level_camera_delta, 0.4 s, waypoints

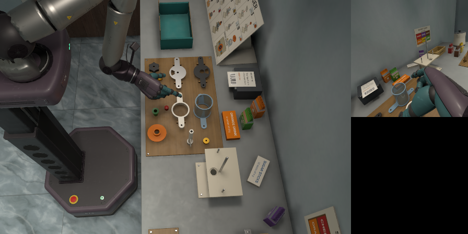R -3 979 607, 71 62 32, 51 -15 -85, 72, tips 15 -12 123, 15 105 124, 6 43 74, -10 40 67, -22 39 59. Base. Camera 1163, 1 90 44, 100 -1 0

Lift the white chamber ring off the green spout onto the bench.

R479523508512498510499t500500500i500500500m500500500r500500500l500500500 B500500500
